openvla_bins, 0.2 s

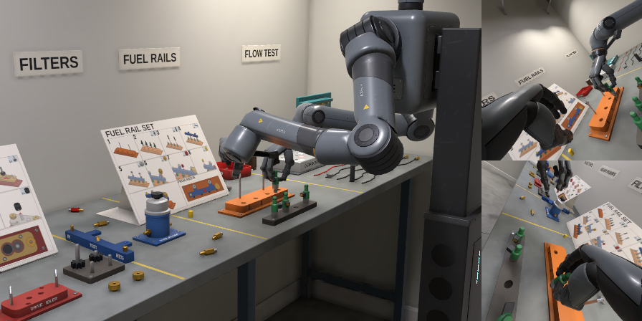R 119 53 1868, -1 98 22, -95 6 -31, 22, tips 16 28 123, 25 65 124, 6 67 125, -14 43 56. L -19 18 1622, -11 68 72, 15 73 -67, 32, tips 16 -22 124, 26 -71 125, 6 -71 125, -13 -40 67. Base. Camera 544, 0 -98 -21

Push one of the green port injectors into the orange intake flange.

125 127 132 129 156 134 19 128 128 128 128 128 128 128 128 128 128 128 128 128 128 128 128 128 128 84 128 128 128 128 128 128 128 128 128 128 128 128 128 128 128
